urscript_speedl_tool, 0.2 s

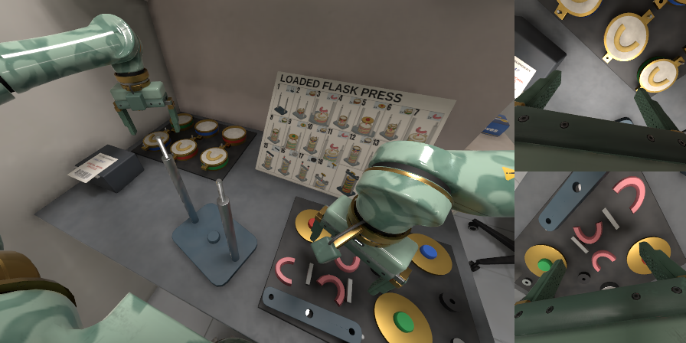R 156 360 130, 1 100 -1, -65 1 76, 110. L -292 305 469, -1 100 -1, 99 1 12, 110. Base. Camera 456, 0 72 70, 100 0 0

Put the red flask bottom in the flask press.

speedl(in_tool([0.000, 0.000, 0.000, 0.00, 0.00, 0.00]), a=5) # right
rq_move(0) # right
speedl(in_tool([0.146, 0.089, 0.112, 0.01, 0.00, -0.35]), a=5) # left
rq_move(0) # left
set_base([0.000, 0.000, 0.00])
